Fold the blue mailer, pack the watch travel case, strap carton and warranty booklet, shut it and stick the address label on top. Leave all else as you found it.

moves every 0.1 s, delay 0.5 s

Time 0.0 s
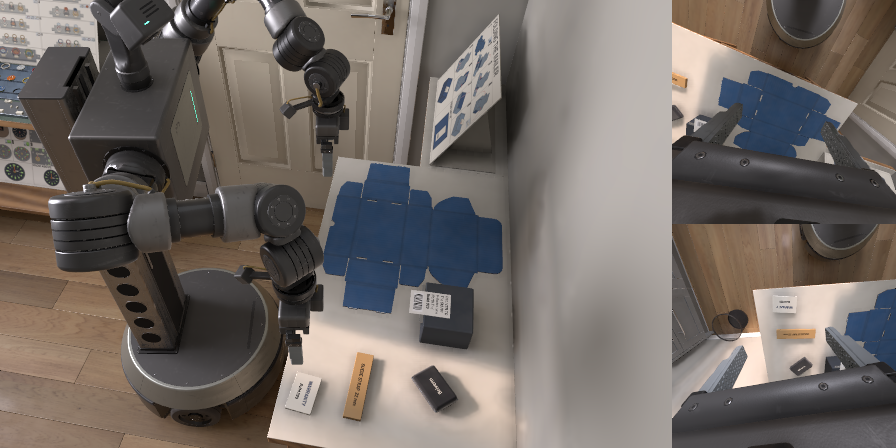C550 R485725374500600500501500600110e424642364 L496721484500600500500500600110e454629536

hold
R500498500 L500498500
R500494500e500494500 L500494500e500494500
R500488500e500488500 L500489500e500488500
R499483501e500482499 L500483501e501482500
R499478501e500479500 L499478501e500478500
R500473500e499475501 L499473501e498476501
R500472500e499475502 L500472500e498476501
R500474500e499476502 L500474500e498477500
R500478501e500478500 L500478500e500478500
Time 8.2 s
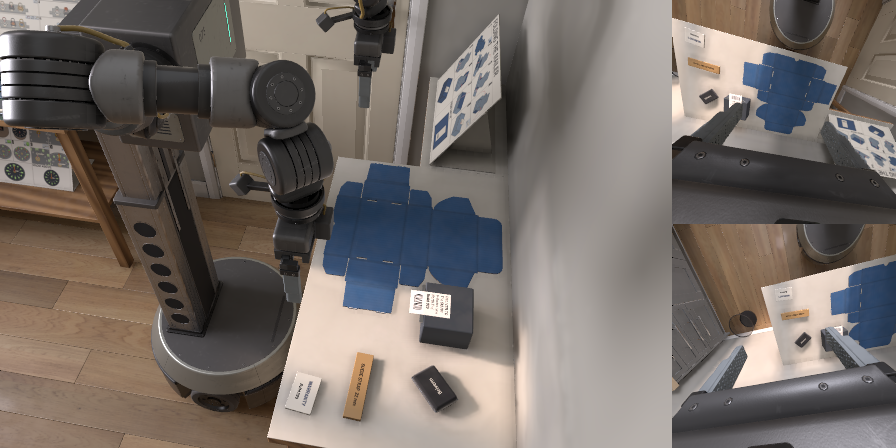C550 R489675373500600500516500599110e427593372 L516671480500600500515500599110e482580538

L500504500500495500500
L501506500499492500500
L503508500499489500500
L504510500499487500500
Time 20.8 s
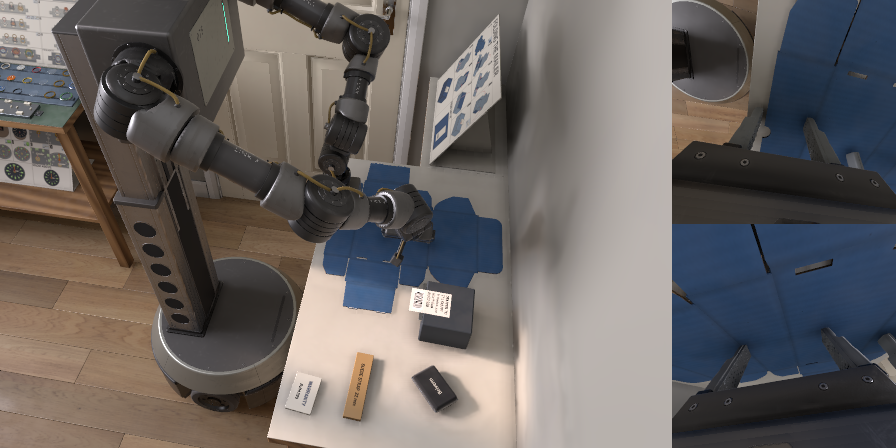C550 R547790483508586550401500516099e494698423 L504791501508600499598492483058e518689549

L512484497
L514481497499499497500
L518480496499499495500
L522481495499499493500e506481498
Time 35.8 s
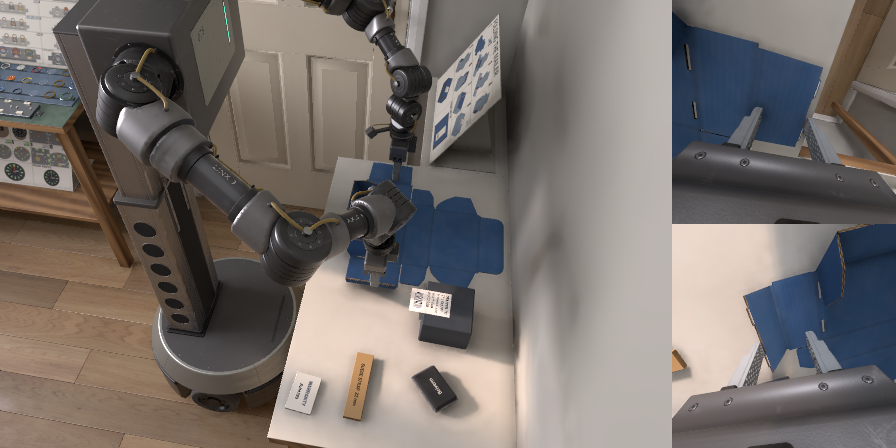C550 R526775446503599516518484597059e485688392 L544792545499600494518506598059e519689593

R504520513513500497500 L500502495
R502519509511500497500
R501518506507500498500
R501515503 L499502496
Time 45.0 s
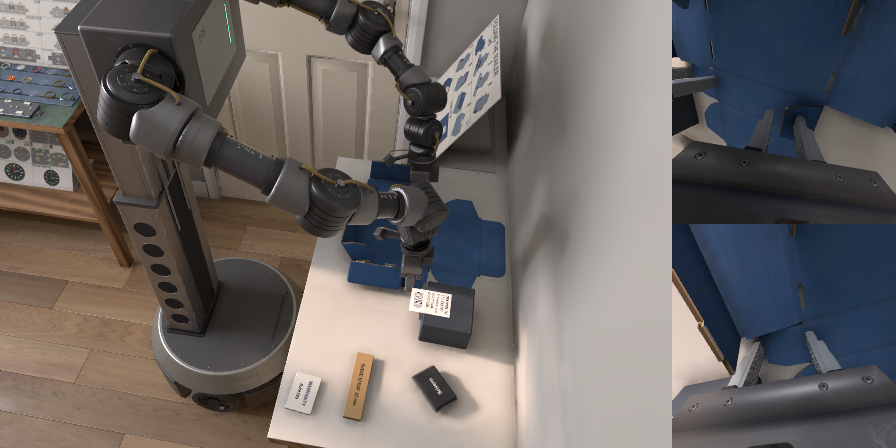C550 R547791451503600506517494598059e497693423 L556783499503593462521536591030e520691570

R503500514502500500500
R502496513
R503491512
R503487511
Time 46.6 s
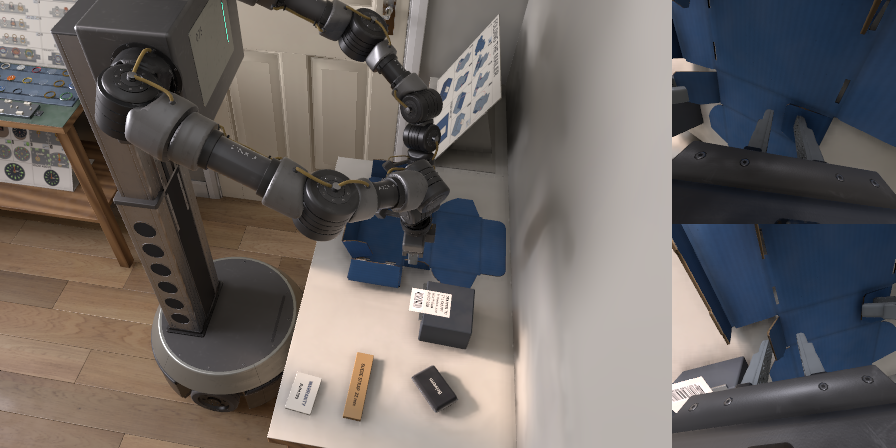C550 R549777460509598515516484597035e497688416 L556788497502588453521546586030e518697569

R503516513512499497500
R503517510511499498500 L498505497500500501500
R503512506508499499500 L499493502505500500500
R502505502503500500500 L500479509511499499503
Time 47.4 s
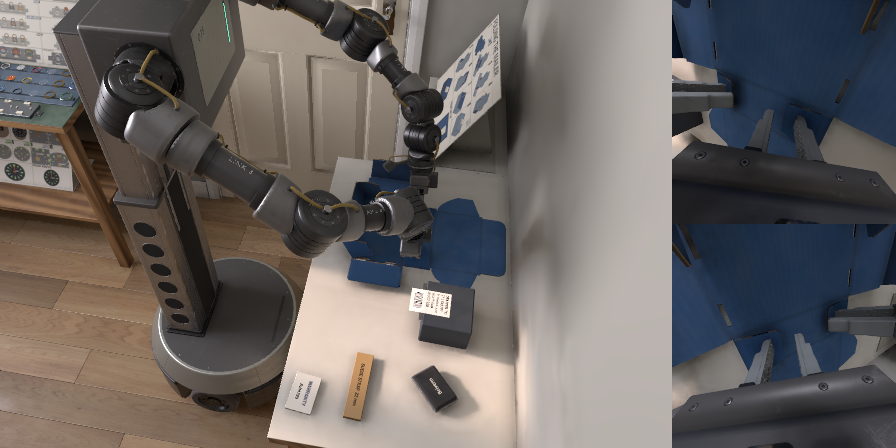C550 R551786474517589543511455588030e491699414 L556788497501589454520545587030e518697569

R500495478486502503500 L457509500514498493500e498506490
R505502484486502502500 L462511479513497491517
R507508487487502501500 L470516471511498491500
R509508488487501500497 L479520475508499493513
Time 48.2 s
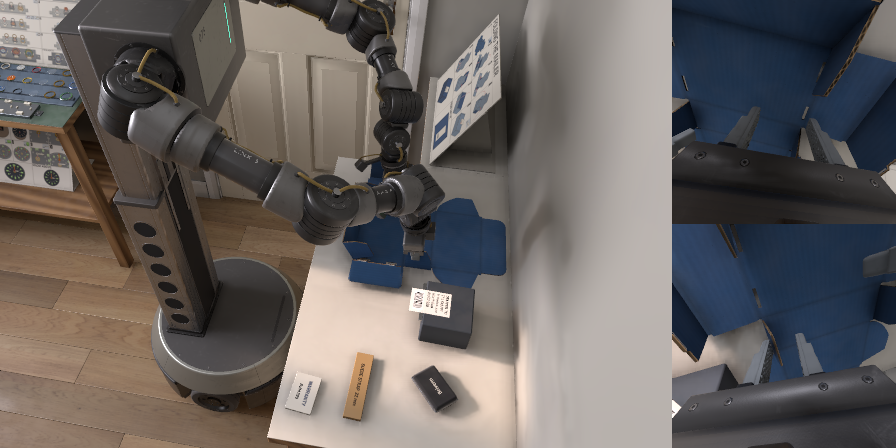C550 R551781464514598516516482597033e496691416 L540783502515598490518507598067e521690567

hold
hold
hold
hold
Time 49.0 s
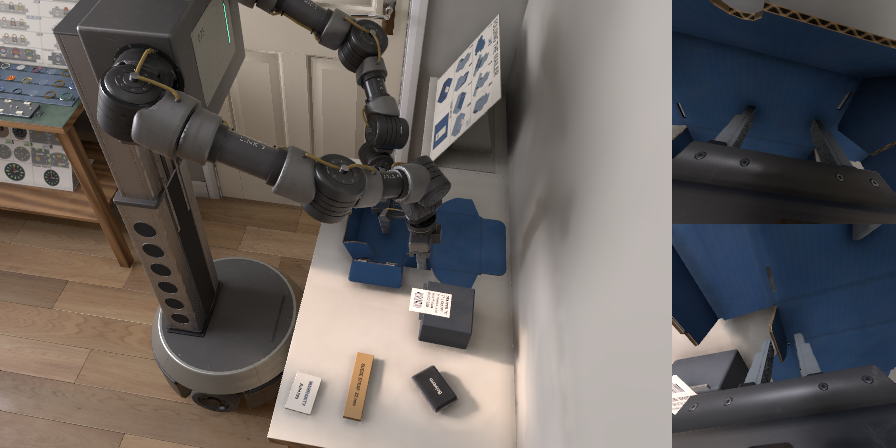C550 R555784459514599497518500598030e500690429 L536791498521598496517500598078e517696555

hold
R502501500
hold
hold
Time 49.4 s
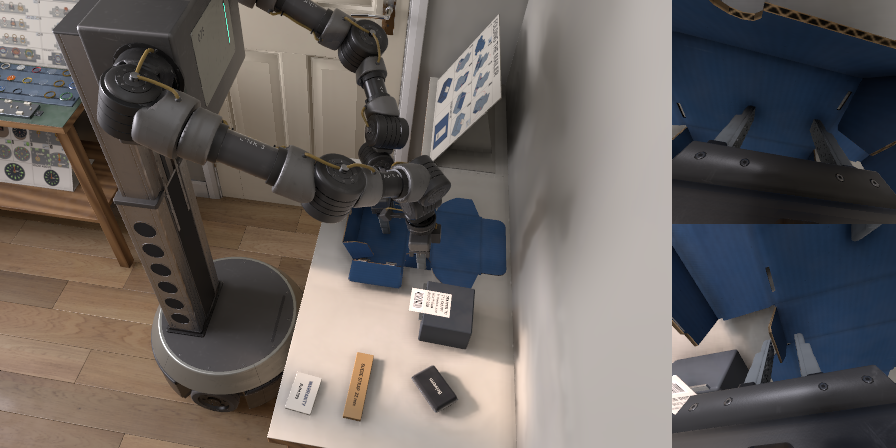C550 R555784459514599497518500598030e500690429 L536791498521598496517500598078e517696555

hold
R503501499500500501497
R504501499
R504501499500499500497
hold
R501501499500500500497
hold
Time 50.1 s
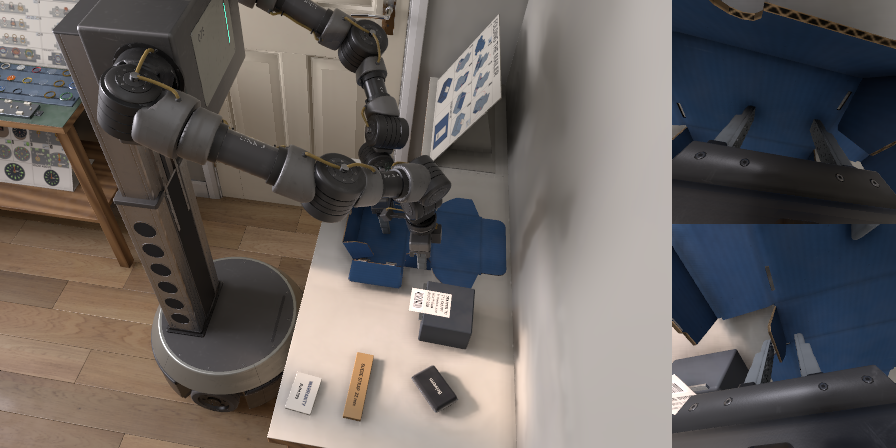C550 R555784459514599497518500598030e500690429 L536791498521598496517500598078e517696555

R501501500500500500497
hold
R501501500500500500497
hold
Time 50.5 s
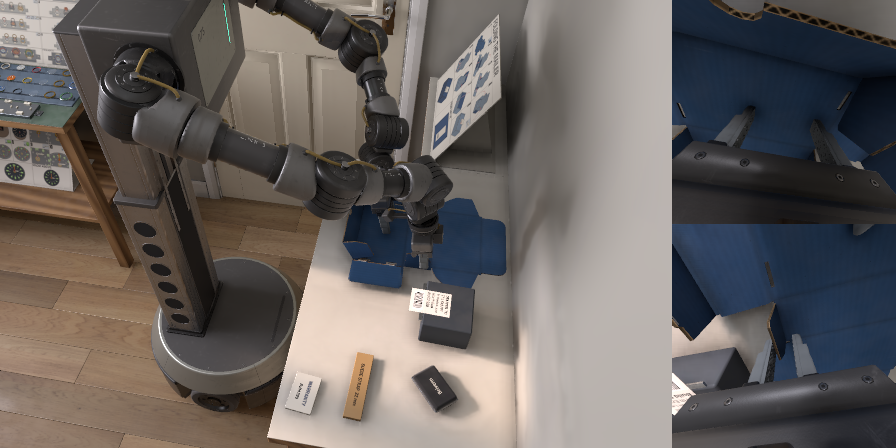C550 R556784458514599497517500599024e500690430 L536791498521598496517500598078e517696555

R501501500500500500497
hold
R501501500500500500497
hold
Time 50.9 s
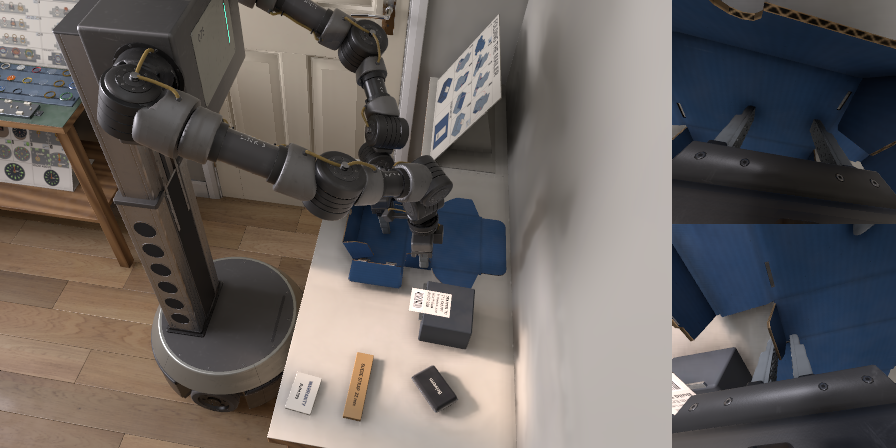C550 R556784459514599497517500599018e500690430 L536791498521598496517500598078e517696555

R501500500500500501497
hold
R501500500500500500497
hold
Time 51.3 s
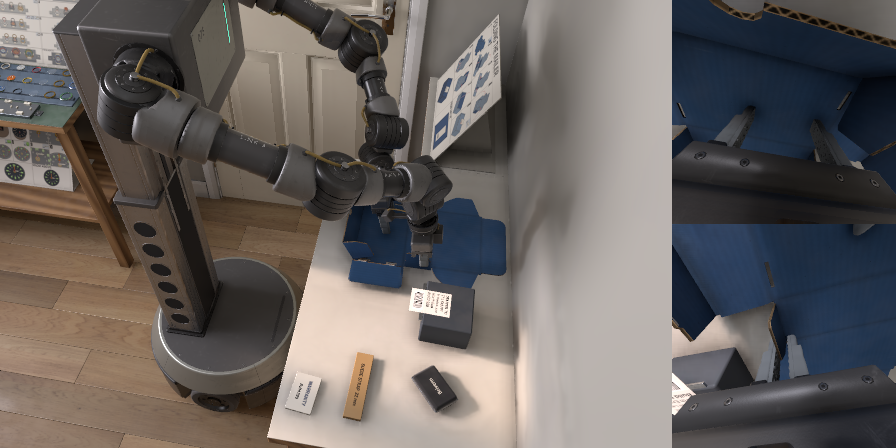C550 R556784459514599497517500599012e500690430 L536791498521598496517500598078e517696555

R499498500500500498500
R495495501500500496506e498497482
R490492502499500494500
R486489503499500493500
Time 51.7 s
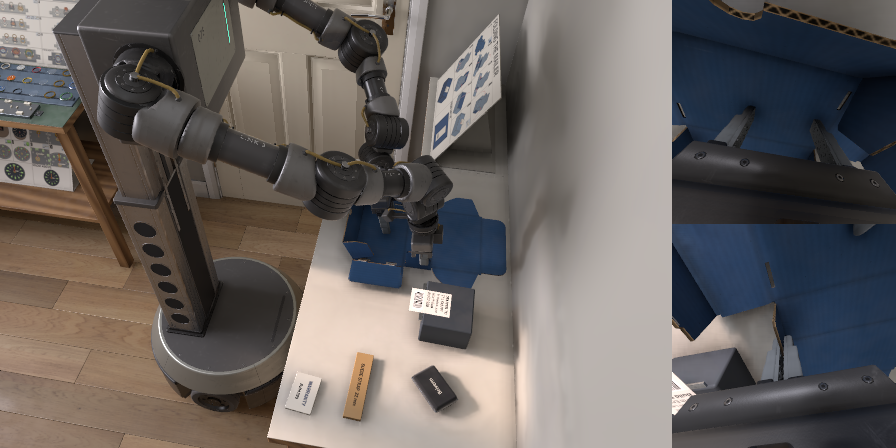C550 R556784458514599497517500599003e500690430 L536791498521598496517500598078e517696555

R482490505499499492500 L500508501
R480492506500499491500
R477495507500499491500
R476498507499498491506
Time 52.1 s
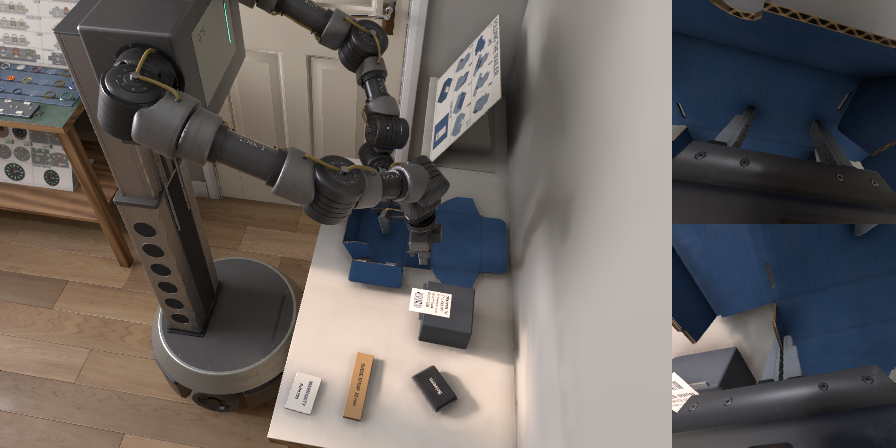C550 R555784458518598496517501599002e499690426 L536791497521598496518500598078e517696555

R476503508499498492500
R477507508499498492500
R478512507499498493500e491512494
R480515507499498493500e492512497
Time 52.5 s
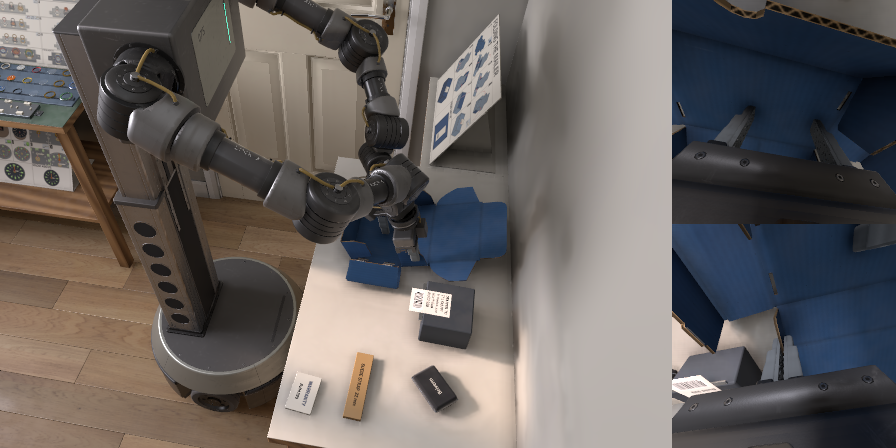C550 R549780459531595493518501598003e496691416 L536791497520598496519500598078e517696555

R484516506499499495500
R489515505500498497500
R494511504500498499500
R498508503
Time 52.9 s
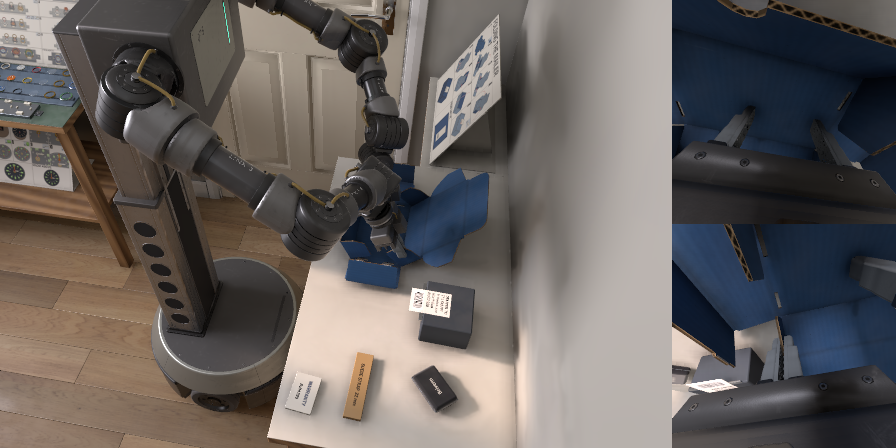C550 R541779460546588491519500598003e492694409 L535791497520598496519500598078e517696555

hold
hold
R499508503500499499490
R497510503499499496500 L501504502499499500489
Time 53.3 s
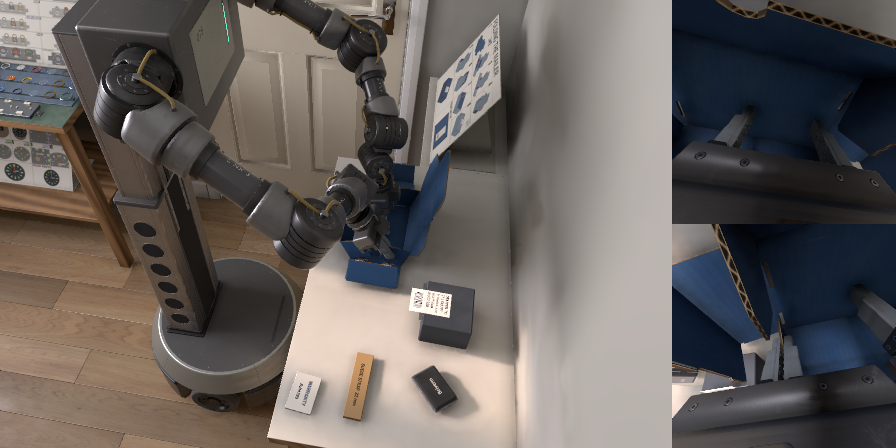C550 R535782461555583489519500598003e489698408 L535791497521598496519500598078e517696555

R496511503499498495500 L500485504495501500500
R496512503499498497500 L499462507490503500474e515480541
L500449516487503503500e517472555
R498510503500499502500 L499453526488503507485e512475559
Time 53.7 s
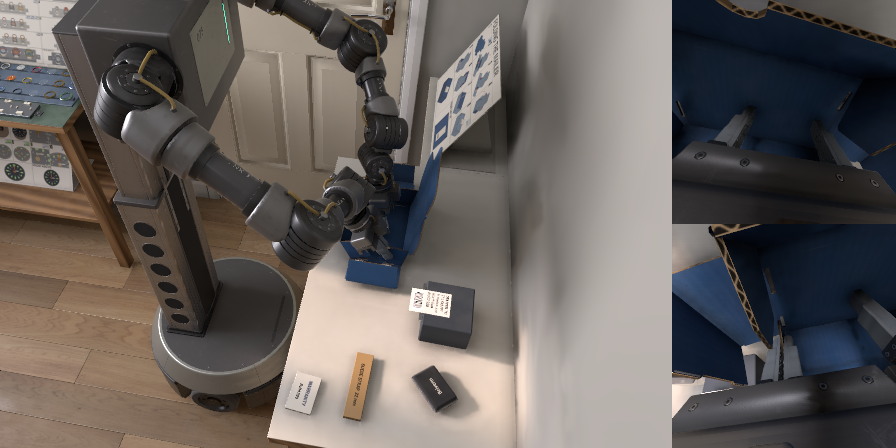C550 R534783462556582489518500598003e489699408 L535791497521598496519500598078e517696555

L500473535493501508500e505483552
L499494538499500506500
L497516528505499498500
L495530514510499490500
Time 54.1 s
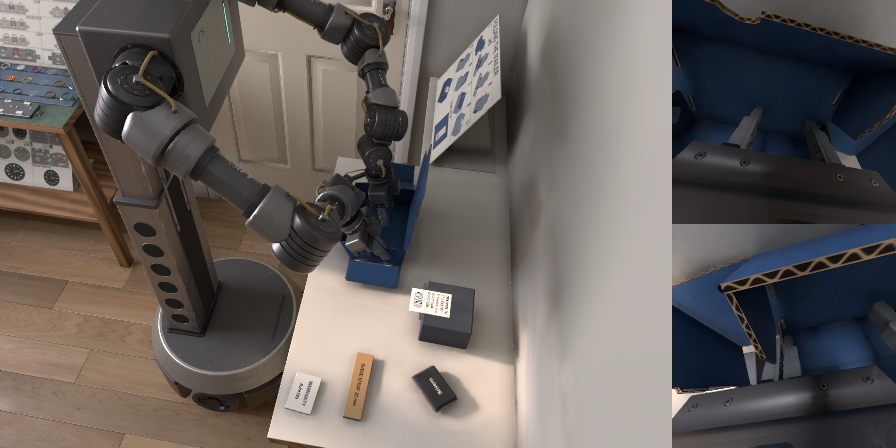C550 R533784462564576488518500598002e488700408 L535784498521597490521506598053e519693563

L494530504510498484500
L495523501507497482500
L495517501502498481500e488527495
L494513501498500480500e482534510
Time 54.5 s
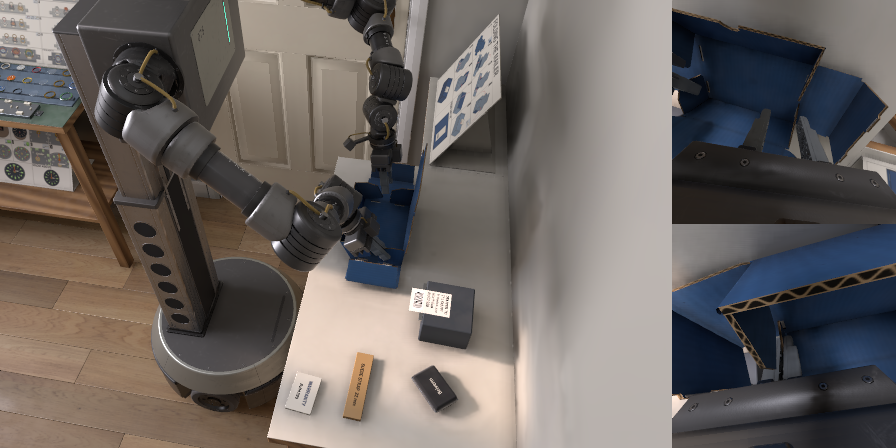C550 R533784462565575487519500598002e488700408 L534772509514597479522518596038e522685583

L496510502496500479500e480533520
L497507501495500479500e487518515
L498505501495499480500e502497497
L499503501496500481500
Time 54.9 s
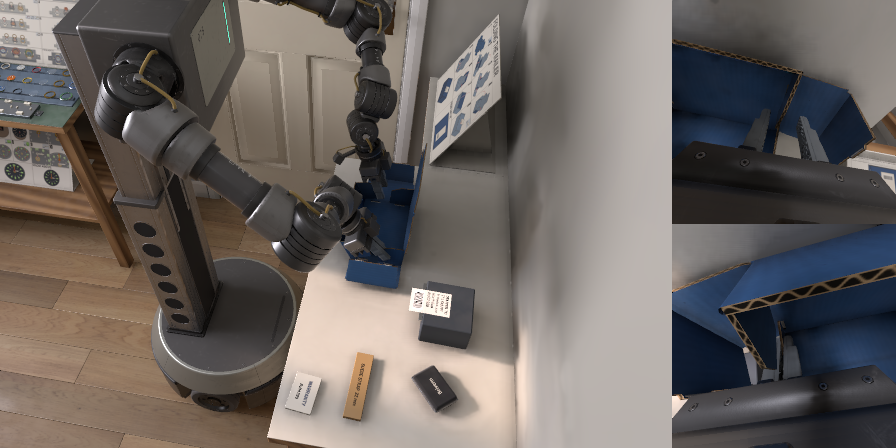C550 R533784462565575487519500598002e488700408 L532783515532595492521502598038e519693578

L503501500497500485500
L507500500498500489500
L511498499498500493500
L515495498499500495500
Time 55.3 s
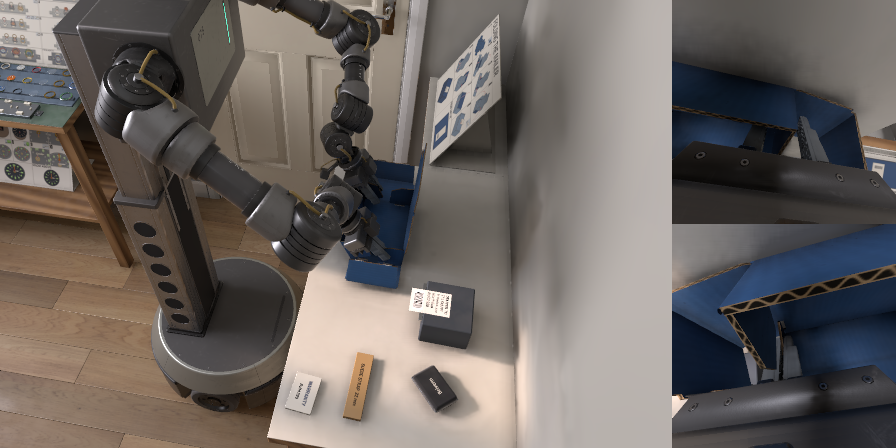C550 R533784462565575487519500598002e488700408 L530787515557582488520500598038e513704583

L516495497499500496500
L517497497499500497492e502495496
L514499497500500498500e501497497
L511501498500500498500e501498497
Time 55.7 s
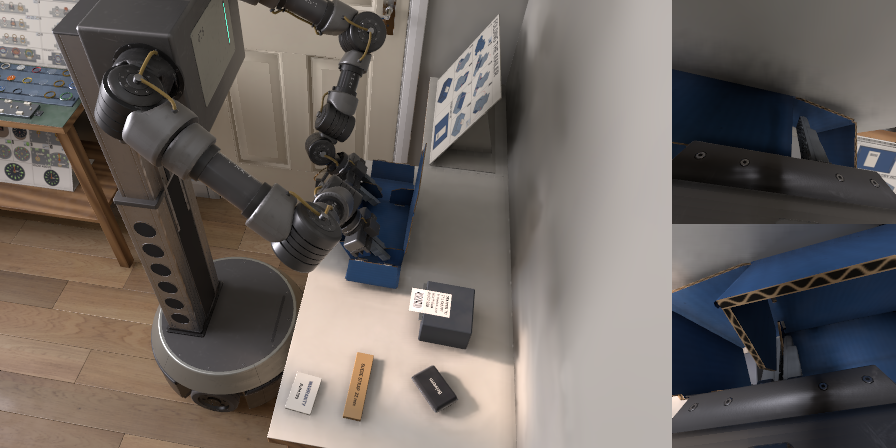C550 R533784462565575487519500598002e488700408 L530788515573567485520500598038e517698573

L507502499
hold
hold
L502502500500500500470
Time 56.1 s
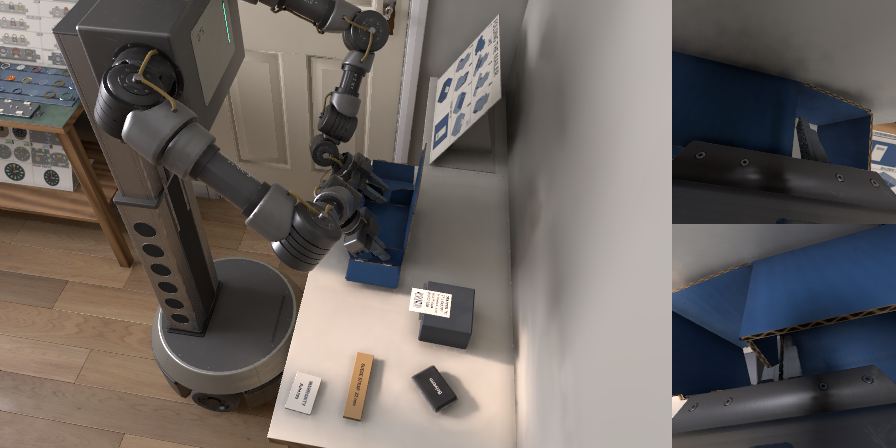C550 R533784462565575487519500598002e488700408 L535785514577562484520501598038e519695569

hold
hold
hold
hold
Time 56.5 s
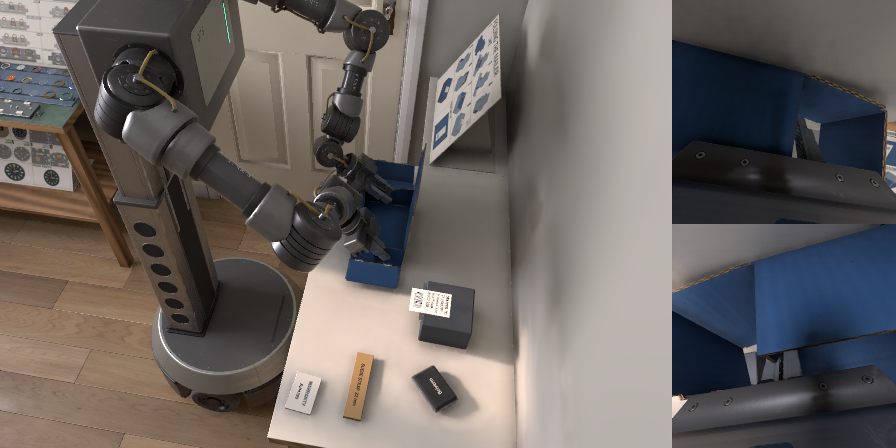C550 R533784462565575487519500598002e488700408 L538785514578560484520500598030e519694569

hold
hold
hold
R499508502501498504524
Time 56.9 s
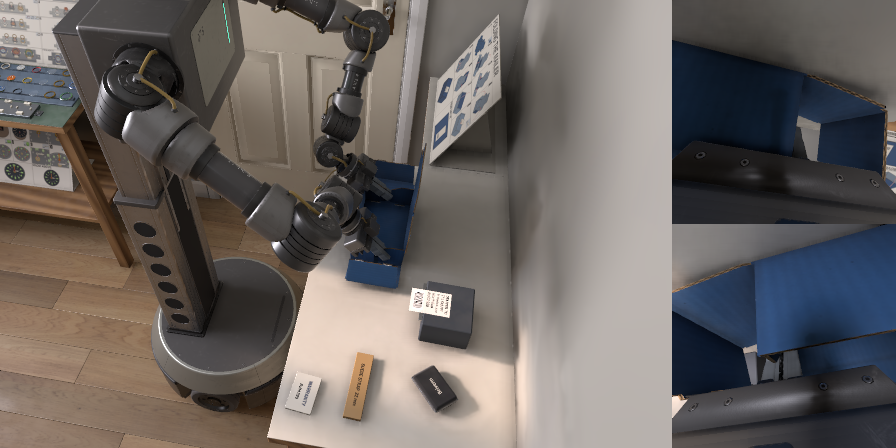C550 R533784462565575487519500598002e488700408 L538785514578560484520500598003e519694569

R499507502
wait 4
R498498500503498502511
R496491499508496505500
R494482498513494507512e497475469
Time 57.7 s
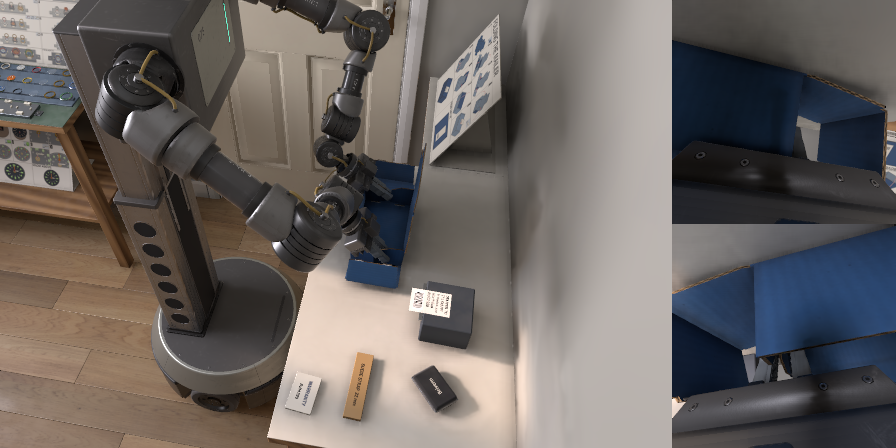C550 R533785463564576489518500598023e488700408 L538785514578560484520500598002e519694569

R493477498515493509500e495472466
R493473498514494510518e494472468
R493467497513495511500e494470471
R493467490509497513519e497466475
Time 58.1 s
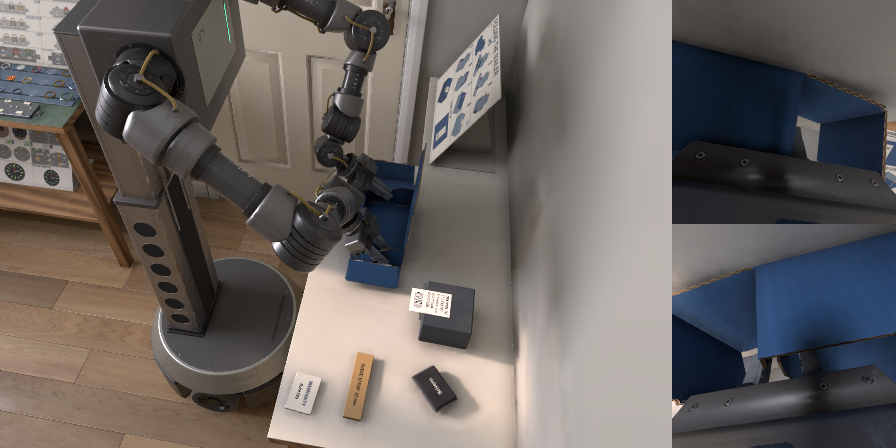C550 R532785463562578491516499599037e488699407 L538785514578560484520500598002e519694569

R493473477502500515500e501466483
R496489467497502515507e501475489
R499510463497502513500e496490491
R503530470501501510500e491508493
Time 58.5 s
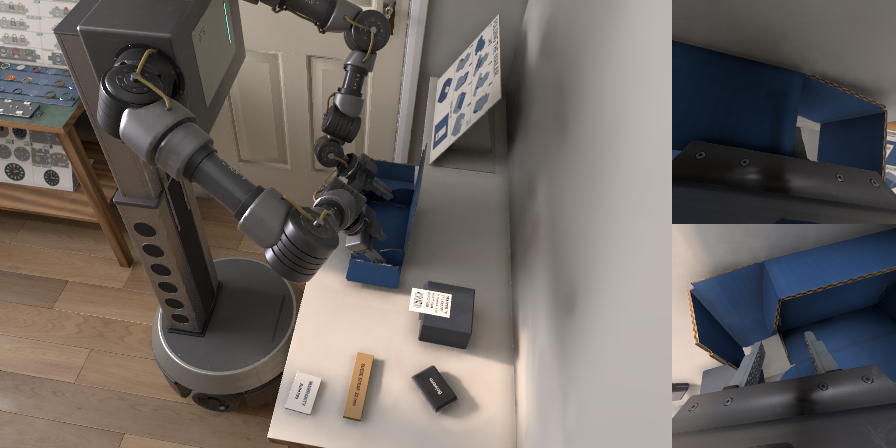C550 R530776462553584510509482598063e486689395 L538785514578560484520500598002e519694569

R505543483506499506500e487522494
R505539493508498503500
R503521498
R502505500
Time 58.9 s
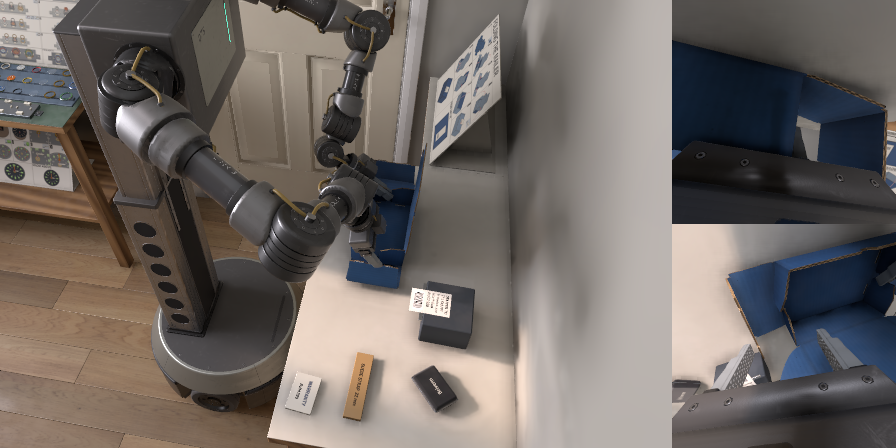C550 R527766454537592516512478597088e486677387 L538785514578560484520500598002e519694569

hold
hold
hold
hold
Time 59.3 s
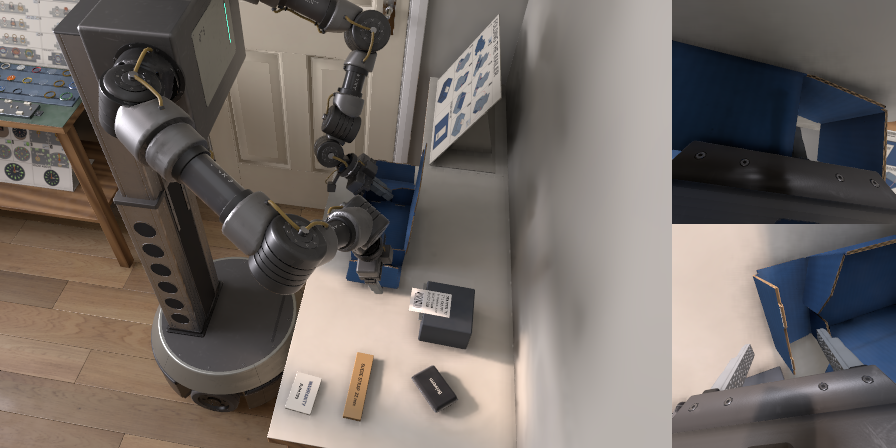C550 R528780446527594521514474596088e482683385 L538785514578560484520500598002e519694569

hold
R499500501
hold
hold
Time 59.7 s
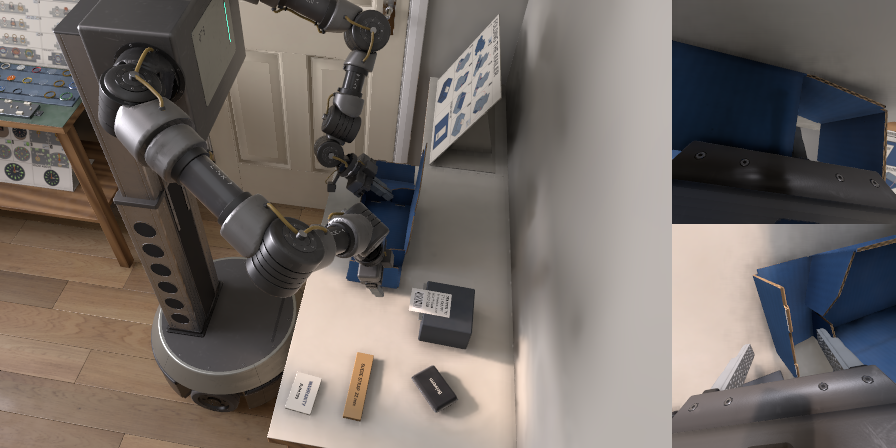C550 R529781446527594523513473595088e481684384 L538785514578560484520500598002e519694569

hold
R504510508508499500500
R508517516515498500500
R507514517513498500500
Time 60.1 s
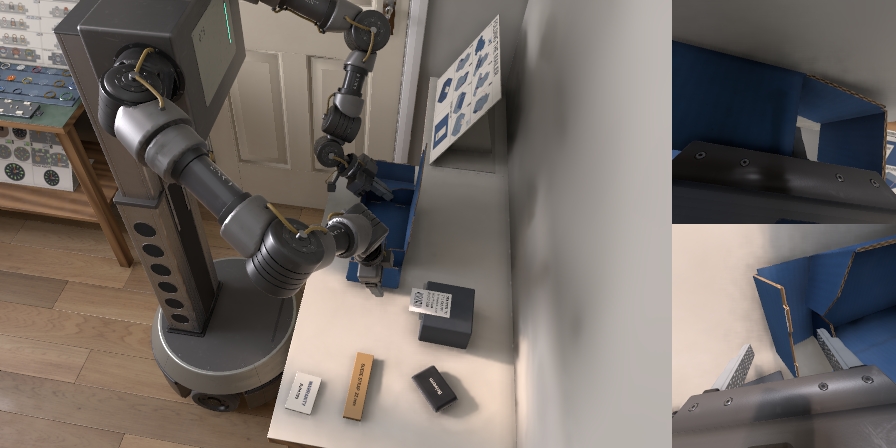C550 R529781446527594523513473595088e481684384 L538785514578560484520500598002e519694569

R505503515508498499500
R502492512505499498500
R501484510504499496500
R501478511503499494500
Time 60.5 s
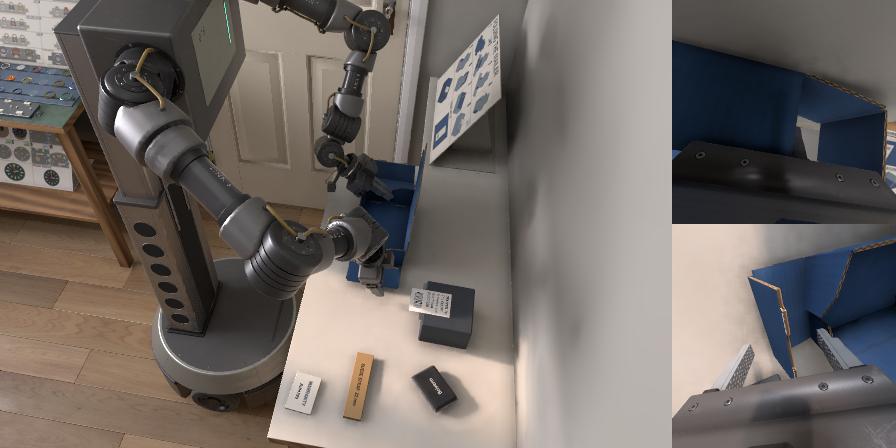C550 R529784448526592529513467593088e480685384 L538785514578560484520500598002e519694569

R502476514504498493500e496493492
R502477519505498492500e497495494
R502479523505498491500
R502484526506497491500
